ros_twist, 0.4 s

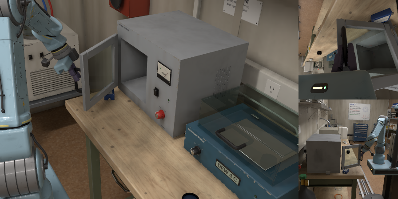R 364 344 1063, 37 -28 -89, 60 80 0, 10. Camera -26 -685 1646, 48 70 -53, 84 -55 4

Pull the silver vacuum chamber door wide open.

twist: {linear: {x: -0.029, y: 0.158, z: 0.000}, angular: {x: 0.01, y: -0.01, z: -0.70}}
gripper: {position: 0.000}
